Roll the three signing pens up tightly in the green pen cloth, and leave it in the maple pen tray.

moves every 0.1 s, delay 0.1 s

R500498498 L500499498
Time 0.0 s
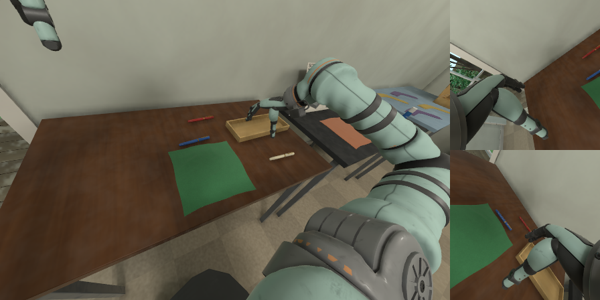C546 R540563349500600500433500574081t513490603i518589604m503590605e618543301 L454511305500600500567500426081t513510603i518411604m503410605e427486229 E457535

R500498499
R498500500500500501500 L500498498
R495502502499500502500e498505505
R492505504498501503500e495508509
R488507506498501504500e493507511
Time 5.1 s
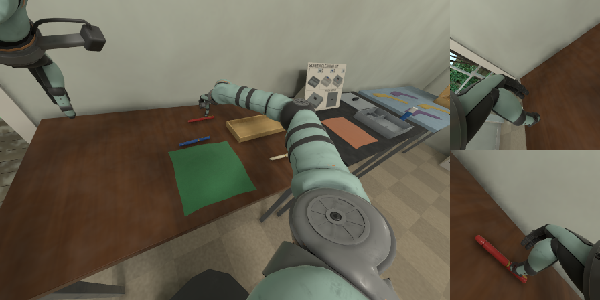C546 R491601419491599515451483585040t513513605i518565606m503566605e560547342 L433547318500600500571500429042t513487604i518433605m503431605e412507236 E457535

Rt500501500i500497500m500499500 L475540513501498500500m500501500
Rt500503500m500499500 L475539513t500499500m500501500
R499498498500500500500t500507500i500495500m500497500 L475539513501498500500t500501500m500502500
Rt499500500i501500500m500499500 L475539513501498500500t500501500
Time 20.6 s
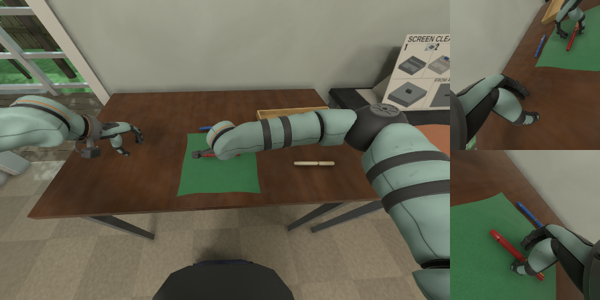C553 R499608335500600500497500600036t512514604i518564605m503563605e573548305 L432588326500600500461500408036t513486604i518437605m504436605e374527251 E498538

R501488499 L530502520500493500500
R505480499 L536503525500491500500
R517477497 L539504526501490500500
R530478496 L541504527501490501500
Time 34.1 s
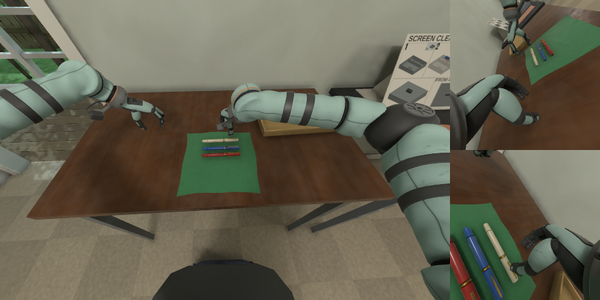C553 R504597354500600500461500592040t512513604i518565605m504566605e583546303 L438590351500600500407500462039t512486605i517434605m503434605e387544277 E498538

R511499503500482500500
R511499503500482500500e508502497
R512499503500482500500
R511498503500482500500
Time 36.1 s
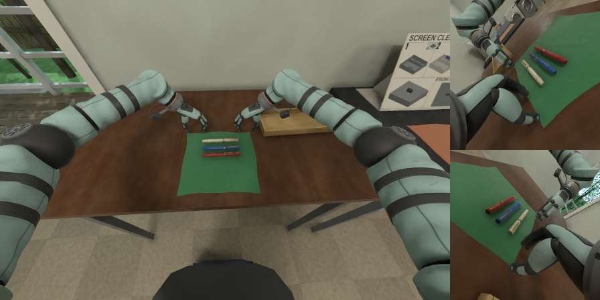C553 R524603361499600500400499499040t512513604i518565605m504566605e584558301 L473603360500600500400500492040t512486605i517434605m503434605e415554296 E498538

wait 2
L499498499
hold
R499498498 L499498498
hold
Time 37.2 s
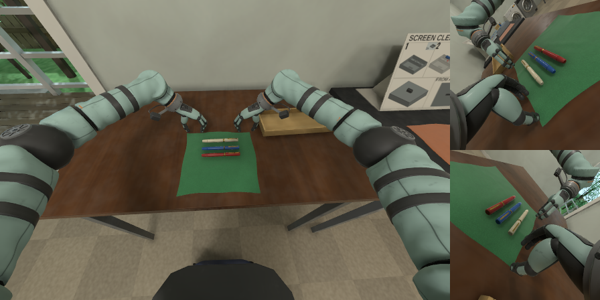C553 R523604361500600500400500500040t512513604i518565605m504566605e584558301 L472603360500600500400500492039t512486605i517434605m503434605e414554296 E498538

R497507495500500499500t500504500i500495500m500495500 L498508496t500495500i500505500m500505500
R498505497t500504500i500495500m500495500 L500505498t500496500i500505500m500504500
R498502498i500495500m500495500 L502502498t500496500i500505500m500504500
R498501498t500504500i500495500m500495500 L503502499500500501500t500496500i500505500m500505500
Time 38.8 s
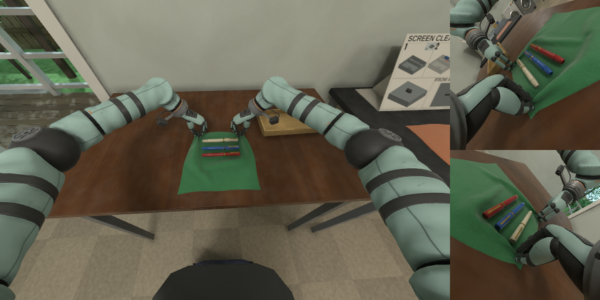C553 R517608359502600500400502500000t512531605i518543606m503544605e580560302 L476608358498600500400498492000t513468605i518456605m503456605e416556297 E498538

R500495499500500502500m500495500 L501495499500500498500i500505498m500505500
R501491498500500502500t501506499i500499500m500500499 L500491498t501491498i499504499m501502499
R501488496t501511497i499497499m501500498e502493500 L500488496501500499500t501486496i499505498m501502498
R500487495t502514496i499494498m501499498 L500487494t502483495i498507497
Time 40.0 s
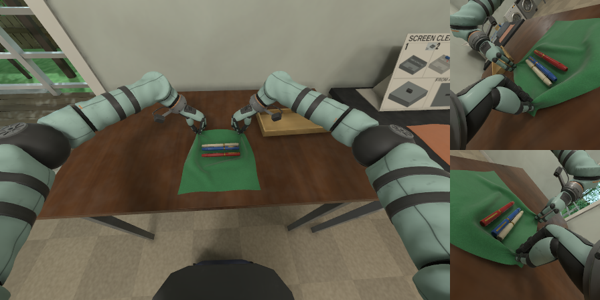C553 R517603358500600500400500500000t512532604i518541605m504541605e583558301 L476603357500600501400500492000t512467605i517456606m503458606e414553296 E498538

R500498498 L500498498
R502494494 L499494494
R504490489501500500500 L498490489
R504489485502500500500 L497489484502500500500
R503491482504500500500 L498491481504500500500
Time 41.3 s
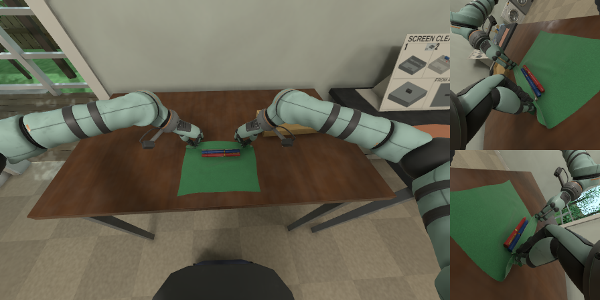C553 R519599338499597522400499500000t512532604i518541605m504541605e604556292 L476599337499597523400500492000t512467605i517456606m503458606e394548285 E498538

R501509482507500500500 L501509482507500500500
R500509484506500500500 L500510484506501500500
R500510488 L500510488
R501510492501500500500 L501509492501500500500
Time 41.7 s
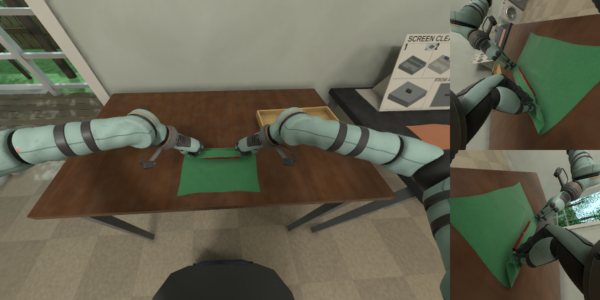C553 R519604331498594533400498499000t512532604i518541605m504541605e609559287 L476604330499594533400501493000t512467605i517456606m503458606e390550281 E498538

R500505496 L500505496
L500501498
hold
hold
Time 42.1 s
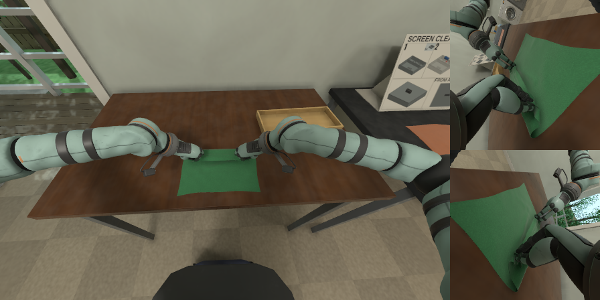C553 R519606329498594534400498499000t512532604i518541605m504541605e609561286 L476606328499594534400501493000t512467605i517456606m503458606e390552280 E498538

R504500500i499493497 L497499499
R507499500t501505498i500500499m499503500 L494498499t502493497i501502499m500497499
R507498499t501491500i500514502m499513501 L493498499t501509500i501489501m500488500
R506498499t501482500i500522501m500522500 L493498500t501520500i501481500m501480500
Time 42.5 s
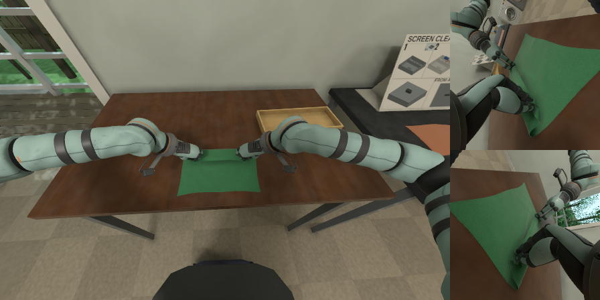C553 R520606329498594534400498499000t512532604i518541605m504543605e610561286 L475606328499594534400501493000t512466605i517455606m503456606e389551280 E498538

R505497500t501480500i499522500 L495496500t500523500i500481499m501483499
R504495499t500486500i500517498m500513499 L496495498t500516499m501487499
R503492492t500494500i500508498 L497492491t500507499
R503490485m500502500 L498490485
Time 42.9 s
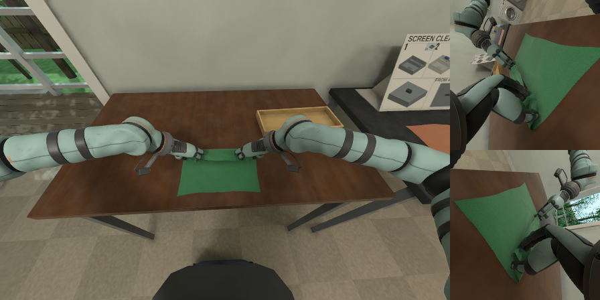C553 R523606329498594534400498499036t513515604i518563606m504563605e612560284 L473605328499594534400501493035t513485605i518436606m504437605e387550278 E498538

R504490480497500500500 L499490479497500500500
R504492477494500500500 L499492474494500500500
R504496474490500499500 L501496471489500500500
R503499471486500499500 L503500469486500500500
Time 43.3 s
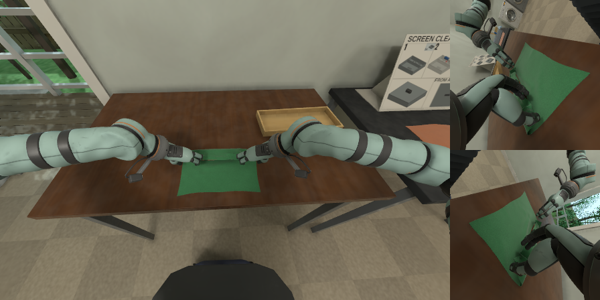C553 R524602321498595530400498499040t513513604i518566605m504566605e615557282 L472602319499595530400501493040t513487604i518434605m504434605e384547275 E498538

R502501471484500499500 L503502469485500499500
R502502472485500500500 L503502471485500499500
R502501477488500500500 L502501476488500500500
R502500483491500499500 L502500482491500500500
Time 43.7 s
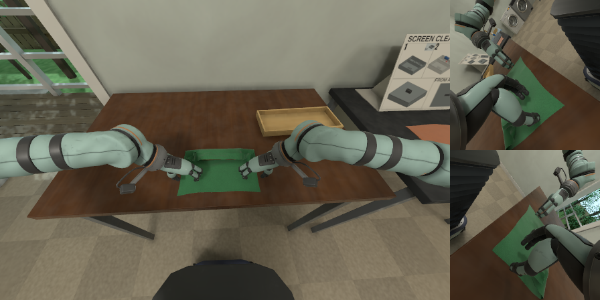C553 R525603308499600509400499500040t513513604i518566605m504566605e617554280 L473603305500600509400500492040t513487604i518434605m504434605e384545274 E498538

R501499490495500500500 L501500490495500500500
R500499496498500500500 L501499496
hold
hold
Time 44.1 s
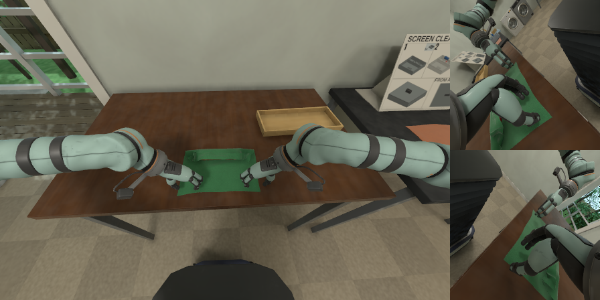C553 R526603303500600500400500500040t513513604i518566605m504566605e617554280 L474604300500600500400500492040t513487604i518434605m504434605e384545274 E498538

R496504497t500504500i500497500m500497500 L499504497t500497500i500503500m500502500
R493509495500500499500t500506500i500495500m500495500 L499509495500500501500t500494500i500505500m500504500
R495510496500500498500m500495500 L499510496500500502500i500505500
R497508497t500505500i500495500m500495500 L500509498i500506500m500504501
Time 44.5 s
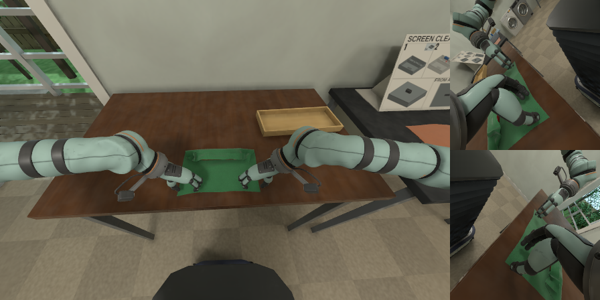C553 R524606302501600500400501500035t513515605i518563605m504563605e616555281 L473606300499600500400499492036t513485604i518436605m504436605e384547274 E498538

R497505498t500504500i500495500m500495500 L502506498t500496500i500506500m500504501
R497503499t500504500m500495500 L503502499i500506500m500504500
R498502499t500504500i500496500m500495500 L503502499t500497500i500505500m500505500
R498502499t500504500i500496500m500495500 L502502499t500496500i500505500m500505500
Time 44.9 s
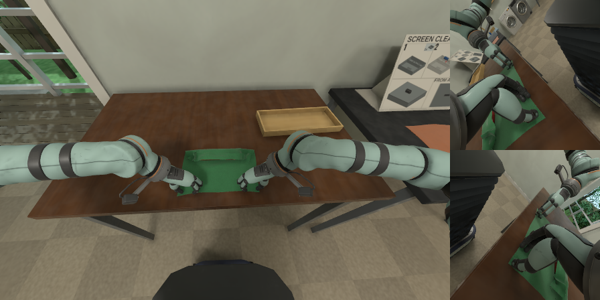C553 R523608302501600500400501500024t513520605i518558605m504557605e615557282 L474608300498600501400498492025t513480604i518443605m504441605e385548275 E498538

R497502499t500505500i500496500m500495500e497499504 L502502499i500505500
R497502499i500496500m500495500 L502502499t500496500i500505500m500505500
R497501499t500505499i500496500m500495500 L502502499t500496500i500505500m500505500
R497501499t500506499m500495500 L502502499t500496500i500505500m500505500
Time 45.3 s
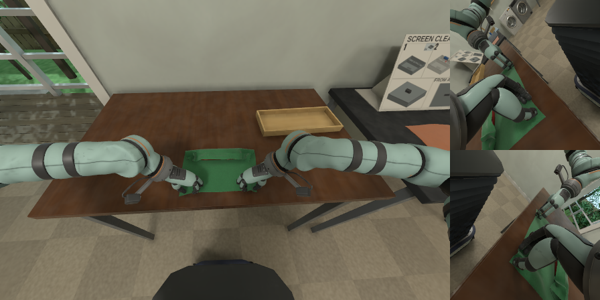C553 R522608302502600500400502500016t513523605i517553605m504552605e614557284 L475608300498600500400498492017t513477604i517448605m504447605e385549276 E498538

R497501500t500505500i500497500m500495500 L502502499t500496500i501505500m500505500
R497501499i500497500m500495500 L503502499t500496500i501505500m500505500
R497501499t500503500m500496500 L503502499t500495500i500505500m500505500
R496501499t500505500i500497501m500495500 L503501500t500495500i500504500m500504500
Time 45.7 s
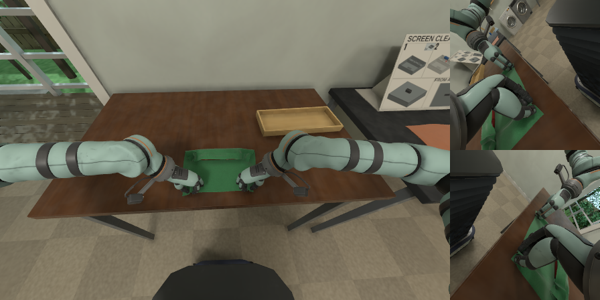C553 R520608302502600500400502500006t513528605i517548605m504546605e613557285 L477608300498600501400498492006t513473604i518455605m504453605e386549278 E498538

R496501500t500506500i500497501m500495500 L503501500t500495500i500504499m500505500
R497501500i500496501m500495500 L503501499t500494500i500504499m500505500
R498498499500500501500t500506500i500496500m500496500 L502498499500500499500t500494500m500505500
R500495500500500502500t500502499i500495499 L501495500500500498500t501496499i499500500m499500500
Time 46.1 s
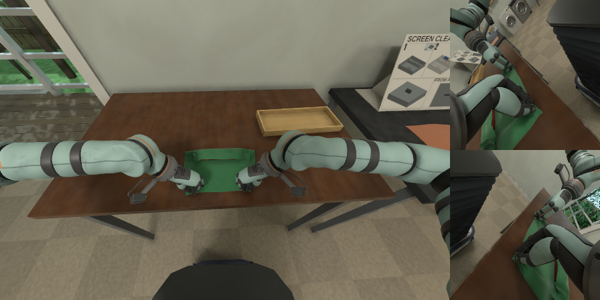C553 R519608302502600500400502500000t512531605i517544606m503541605e611557286 L478608300498600501400498493000t512470605i518459605m504458605e388549279 E498538

R500492501t501506498i500497499m500498499 L500492501500500498500t501491497i499504498m500503498
R500489500t501511497i500494498m500496498 L500489500t502486496i499508497m500505498
R500488501t501515495i499492497m501495497 L500488501t502484495i499509497
R500489502t501516495 L500489502m500505498
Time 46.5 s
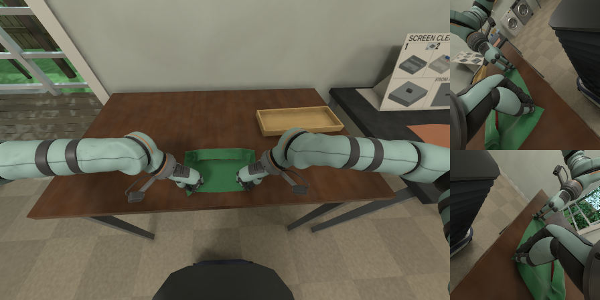C553 R519605302500600500400500500000t512531605i518541605m503540606e612556285 L478605300500600500400500493000t512469605i517460605m503459605e387548278 E498538

R500493501 L500493501
hold
hold
hold
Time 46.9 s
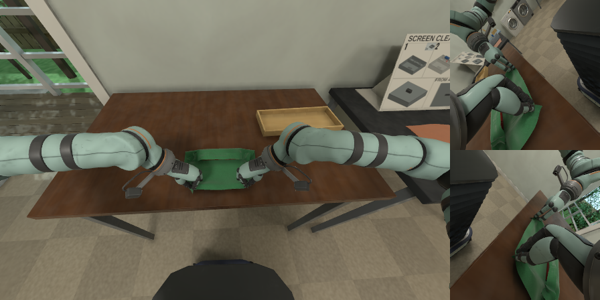C553 R519603303500600500400500500000t512532605i517541605m504540606e612554285 L478603300500600500400500493000t511468605i516458605m503460605e387546278 E498538

hold
R501493506 L499493506
R502487513 L497487513
R502484519 L496484519
R502483524 L496483524
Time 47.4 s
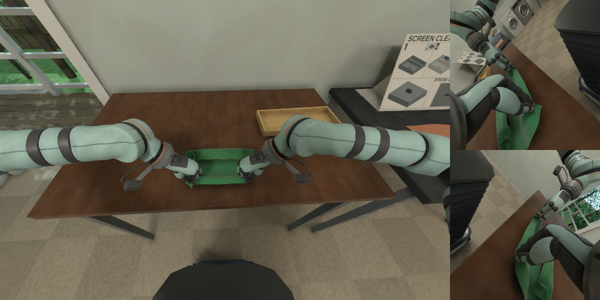C553 R519600306500600500400500500000t512532605i517542605m504540606e612553286 L478600304500600500400500493000t511468605i516458605m503460605e387545278 E498538

R501483528 L497483528e508493508
R500485532 L498485531e510495510
R500490534500500500500 L499490533500500500500e512500512
R499494534499500500500 L498495534499500500500
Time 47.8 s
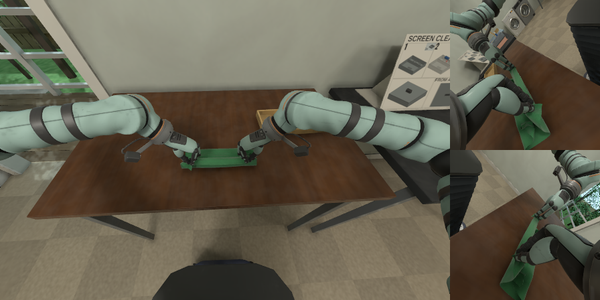C553 R519593319500600500400500500000t512532605i517542605m504541606e608550289 L476593316500600500400500493000t511468605i516458605m502460606e390542281 E498538

R499500532498500500500 L498500533498500500500
R499506530497500500500 L499505531497500500500
R499509528497500500500 L499509528497499500500
R499511527497500500500 L499511526497499500500
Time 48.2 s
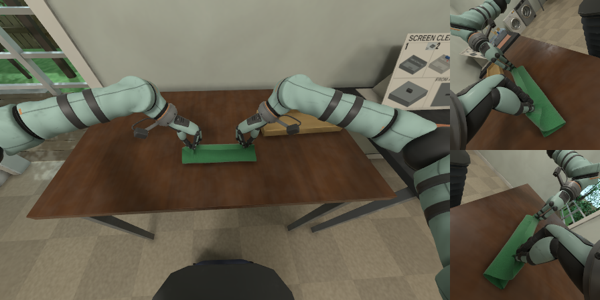C553 R519593333500600495400500499000t512532605i517542605m504541606e601551294 L476593331500600496400500493000t511468605i516458605m502460606e397544287 E498538

R500512525497501499500 L499512524496500500500
R500513522496501499500 L499513522496500501500
R500513517496500500500 L499513517496500501500
R500513512497500500500 L499513512496500500500
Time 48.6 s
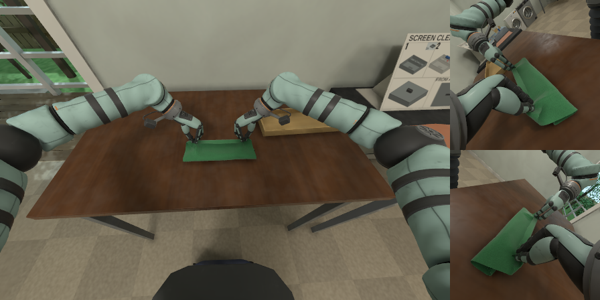C553 R518600345500599488400500500000t512532605i517542605m504541606e592555299 L475600343500599488400499493000t511468605i516458605m502460606e405549292 E498538

R500512508497500499500 L499512509497499500500
R500510506497500499500 L499510506498499500500
R500505503 L499505502499500500500
L500501500
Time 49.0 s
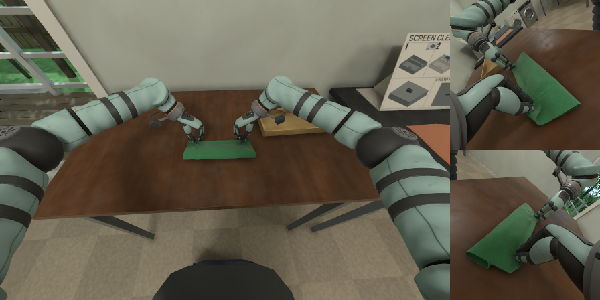C553 R518605349500598483400500499000t512532605i517542605m504541606e585558301 L475605347501599483400500493000t511468605i516458605m502460606e411553294 E498538

hold
hold
R503498499t501514495 L497498498t502486495m501504498
R506498499t501503499i501503501m499505501 L494498498t502497499i502498501m501493501
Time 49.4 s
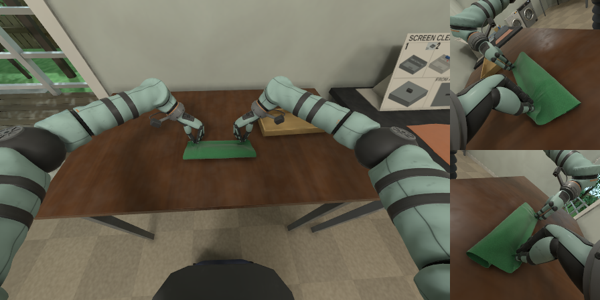C553 R518605349501599483400500499000t512532605i517542605m504541606e584558301 L475605347501599483400500493000t511468605i516458605m502460606e411554295 E498538

R507498499t500481501i501524503m498526502 L493497499t501519501i502477503m499474502
R506496499500501500500t500466499i501539500m499535500 L494496499500499500500t501534500i501465501m500465501
R504492499503507500500t500465499i500533499m500534498 L496492499503493501500t500534499m501467498
R503489500507513499500t500477498i500522497 L497489500507487502500i499478497e485488493
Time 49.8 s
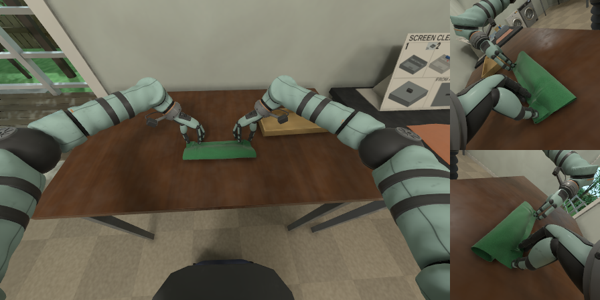C553 R521605350500599484400500502041t513513606i518566609m503567608e586558300 L472605347501599484400499491042t512487607i518434608m502433608e409554294 E498538

R503488499508516499500i500513497 L497488499508484502500m501491498
R503489498507517499500i500509497 L497489498507483501500m500496499
R503492497505518499500t500499500 L498491497505483501500
R502494496504518499500i500505498 L499493496504482501500
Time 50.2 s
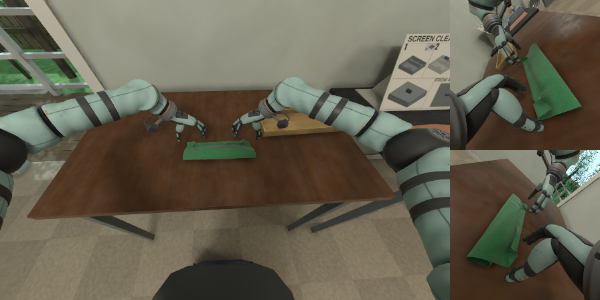C553 R522601350500600494403501523070t513497605i518579607m504581605e595555297 L471601348501600494405499469070t512502604i517419606m503419605e401548290 E498538

R501495495503518500500i500504498e511488495 L500495495503482501500
R501495493503518500500i500504498 L500495494503482501500
R501496492502518499500i500504498 L500497492502482500500
R500497491501518500500i500504498 L500497491501482500500
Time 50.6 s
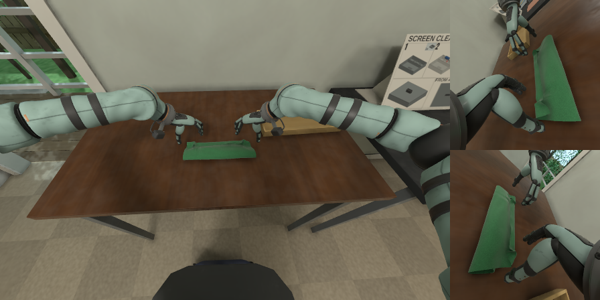C553 R523599348500600500415500552071t513497605i518580607m504581605e602549294 L471599346500600500419500442071t512502604i517419605m503418605e397541287 E498538

R499498491500518500500 L500498492500481500500
R500499491500518500500 L501499492500481500500
R500499491500519500500 L501499492500482500500
R500499491500519500500 L501499491500482500500
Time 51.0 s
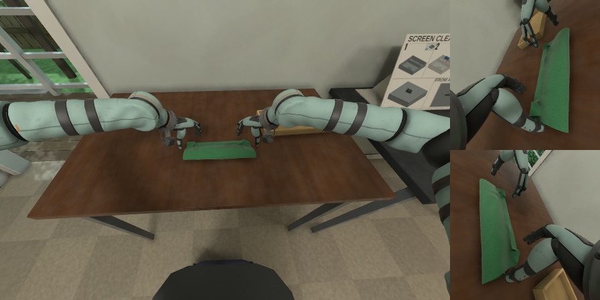C553 R523599345500600500430500571071t513497605i517580607m504581605e604546293 L471599343500600500436500423071t512502604i517419605m503418605e396538286 E498538

R499499491500518500500 L501499491500481500500
R499499491500518500500 L501499491500481500500
R500499490499519500500 L501499491500481500500
R500499490499519500500 L501499491500482500500
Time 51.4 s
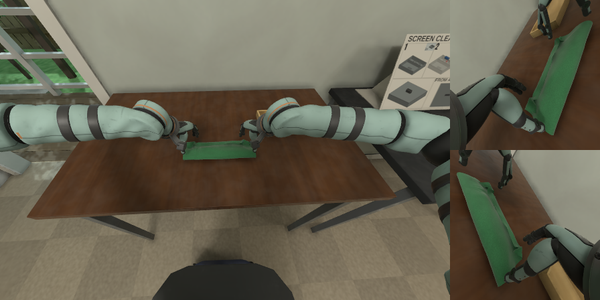C553 R523599341500600500456500590071t513497605i517580607m504581605e603545293 L471599339500600500463500407071t512502604i517419605m503418605e396537286 E498538

R500498491500519500500 L501499491500482500500e510495507
R500499491500518500500 L501499491500481500500
R500499491500518500500 L502498491500481500500
R499498491500517500500 L501499492500483500500
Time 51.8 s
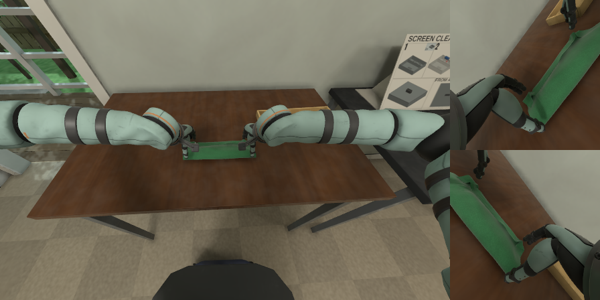C553 R523599338500600500480500598071t513497605i517580607m504581605e600544295 L472599336500600501487501401071t512502604i517419605m503418605e400535289 E498538

R499499494500511500500 L501499495500490500500
L500498498
R500498499
hold
R500500500t500502500i500505499m500497500 L500500499t500496500i500502500m500503500
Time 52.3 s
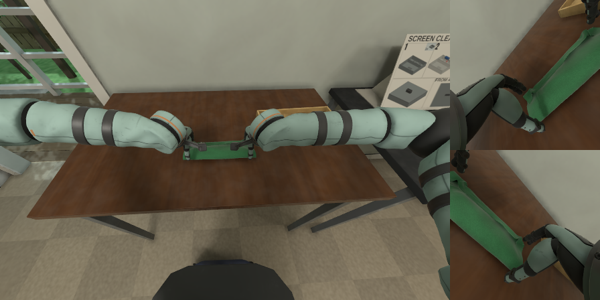C553 R523599336500600500496500600071t513497605i517580607m504581605e596543297 L472599334500600501504501400071t512502604i517419605m503418605e403534291 E498538

R501508503t500504500i500502499m500495500 L502508502500499500500t500494500i500505500m500505500
R503515506500499500500t500504500i500502499 L503516504t500494500m500505500
R503517505t500504500m500495500 L502517504500499500500t500494500i500504500m500505500
R501514502t500504500i500502499m500495500 L501515502t500494500i500505500m500505500
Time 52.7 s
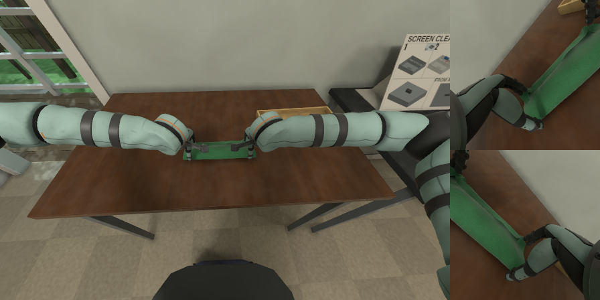C553 R523602337500600500496500600068t513499605i517581607m504578605e597546297 L472602335500600500504500400064t512498604i517422605m503421605e405537292 E498538

R500509500t500504500m500495500 L501510500t500494500m500505500
R500504499t500504500i501508498m500495500 L500504499t500495500i501504500m500505500
Rt500504500m500495500 L500501498t500495500i501505500m500505500
R500501499m500495500 Lt500495500m500505500
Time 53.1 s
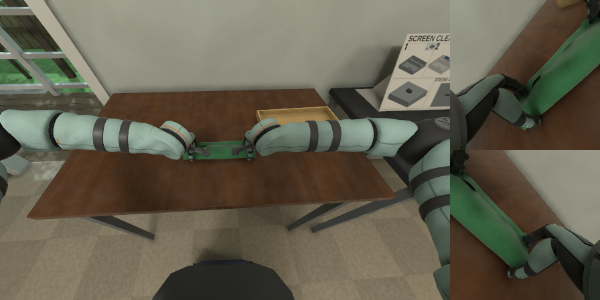C553 R523608339500600500495500600059t513504605i517580607m504572605e596549297 L473608336500600501505501400052t512491604i517427605m503427605e405540293 E498538

Rt500503500i500503499m500495500 Li500505500m500505500
R500500499t500503500m500495500 Lt500496500i500505500m500505500
Rt500504500m500495500 Lt500496500i500505500
Rm500495500 Li500505500m500504500
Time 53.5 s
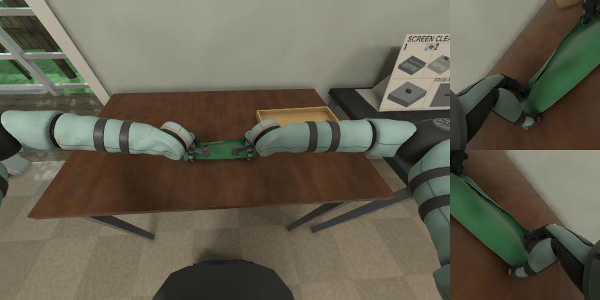C553 R523608339500600500495500600057t513508605i518587605m504567605e596550297 L473608336500600501505501400044t512488604i518431605m503432605e405541293 E498538

Rt500503500m500495500 Lt500496500i500505500m500504500
Rt500503500m500495500 Lt500496500i500505500m500504500
Rt500503500m500495500 Li500505500m500504500
Rm500496500 Lt500496500i500505500m500504500
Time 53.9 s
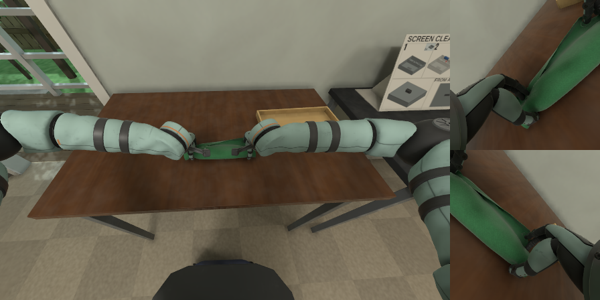C553 R523608339500600500495500600052t513509605i518587605m504562605e596549297 L473608336500600501505501400037t512485604i518435605m503436605e405541293 E498538

Rt500503500m500496501 Lt500496500i500505500m500504500
Rt500504500m500496501 Lt500496500i500505500m500504500
Rm500496500 Lt500496500i500505500m500504500
Rt500503500m500495500 Lt500495500i500505500m500504501
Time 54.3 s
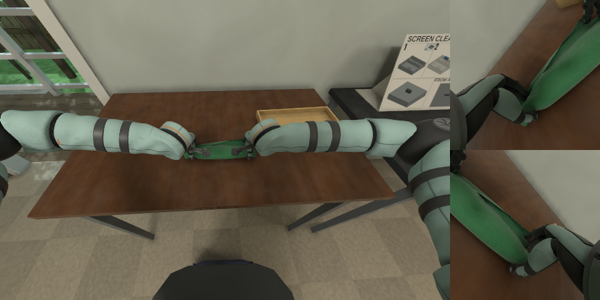C553 R523608339500600500495500600048t513511605i518587605m504557605e596549297 L473608337500600501505501400030t512482605i518439605m504441605e405541293 E498538

Rt500504500m500495500 Lt500495500i500505500m500504501
Lt500495500i500506500m500505500
Rm500495500 Lt500495500i500506500m500505500
Rt500504500m499495500 Lt500495500i500506500m500505500
